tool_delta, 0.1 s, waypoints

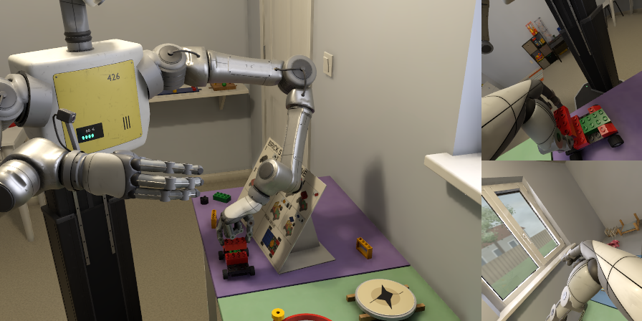R -115 324 721, 85 25 47, 52 -17 -84, 104, tips 9 -10 133, 25 112 135, 7 113 135, -11 113 131. L -45 771 1194, -4 100 1, 97 3 26, 36, tips 13 -16 134, 19 -88 136, 7 -48 68, -11 -46 60. Base. Camera 879, -1 40 92, 100 4 0

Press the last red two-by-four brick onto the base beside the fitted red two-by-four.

R500500500500500500500 L475499538497499504485t505459488i502541488m500500500r500501502 B500500500
